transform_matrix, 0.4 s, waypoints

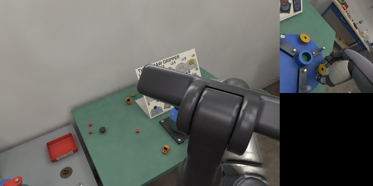R 540 -266 964, 0 0 -100, 3 -100 0, 28, tips 13 19 105, 20 60 106, 5 60 106, -8 34 56. Base. Camera -77 108 1721, 75 -16 -64, -25 -97 -5
matrix: 0.999 0.034 0.002 0.540 0.034 -0.999 0.000 -0.266 0.002 0.000 -1.000 0.964; gripper: 0.028; thumb: 0.013 0.019 0.105; index: 0.020 0.060 0.106; middle: 0.005 0.060 0.106; ring: -0.008 0.034 0.056
base: 0.000 0.000 0.000

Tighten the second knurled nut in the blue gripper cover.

matrix: 1.000 0.016 0.002 0.540 0.016 -1.000 0.002 -0.267 0.002 -0.002 -1.000 0.962; gripper: 0.022; thumb: 0.013 0.024 0.105; index: 0.020 0.054 0.106; middle: 0.005 0.055 0.106
